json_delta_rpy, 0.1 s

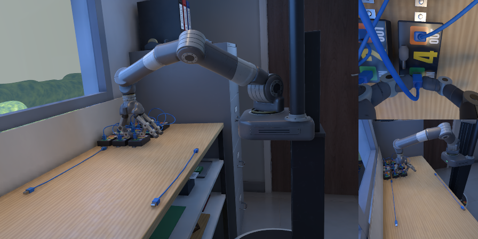R 656 102 43, -5 0 -100, -100 -3 5, 9, tips 0 -19 157, 30 118 162, 0 14 159, -30 118 162. Base. Camera -11 1330 378, 33 -92 -19, -94 -32 -9

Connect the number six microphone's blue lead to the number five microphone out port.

{"arm": {"position": {"x": 0.3, "y": -0.5, "z": 3.5}, "grip": 0.00, "thumb": {"thumb_x": 0.0, "thumb_y": 2.0, "thumb_z": -0.1}, "index": {"index_x": 0.0, "index_y": -2.3, "index_z": 1.9}, "middle": {"middle_x": 0.0, "middle_y": -1.9, "middle_z": -0.7}, "ring": {"ring_x": 0.0, "ring_y": -2.4, "ring_z": 1.9}}}
